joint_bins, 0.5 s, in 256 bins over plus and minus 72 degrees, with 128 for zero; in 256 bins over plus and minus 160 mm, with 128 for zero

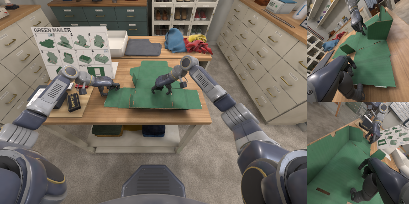R joints 22 60 -60 64 81 -78 -58, 552 -45 12, 1 2 -100, 6 100 3, 42, tips 15 9 117, 15 89 121, 6 44 74, -10 40 66, -21 39 59. L joints 56 64 -76 68 100 -68 -63, 560 252 6, 7 -13 -99, -45 88 -14, 31, tips 14 -14 108, 16 -78 108, 7 -44 74, -10 -40 66, -21 -39 60. Torso joints 510. Base. Head 0 54. Camera 104 2 542, 59 0 -81, 0 -100 0

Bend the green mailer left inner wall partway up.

128 128 128 128 128 128 128 121 128 128 128 128 126 128 128 128 128 128 128 128 128 128 128 128 127 126 126 129 130 125 79 128 128 128 128 128 128 128 128 128 128 128 128 128 128 128 129 128 128 128 128 128
